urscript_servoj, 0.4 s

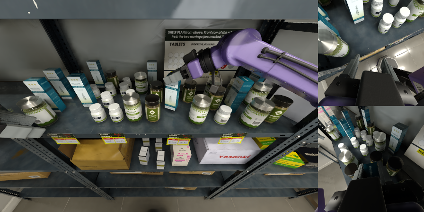R joints 130 48 82 100 -34 -60 7, 515 -42 1374, 38 74 -56, 89 -45 0, 40. L joints 138 101 96 124 -15 -132 48, 335 372 1306, 47 -29 -84, -57 -82 -3, 65. Torso joints 826. Base. Head 0 40. Camera 134 1 1552, 77 0 -64, 0 -100 0
servoj([2.2762, 0.8381, 1.4367, 1.7519, -0.6011, -1.0487, 0.1158]) # right
rq_move(146) # right
servoj([2.4081, 1.7657, 1.6793, 2.1693, -0.2548, -2.3019, 0.8358]) # left
rq_move(78) # left
set_torso([0.826])
set_base([0.000, 0.000, 0.0000])
set_head([-0.0001, 0.6976])

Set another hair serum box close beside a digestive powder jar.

servoj([2.2777, 0.8375, 1.4371, 1.7497, -0.5999, -1.0503, 0.1170]) # right
rq_move(155) # right
servoj([2.3266, 1.8596, 1.8087, 2.1631, -0.0797, -2.4660, 0.8972]) # left
set_base([0.000, 0.000, -0.0002])
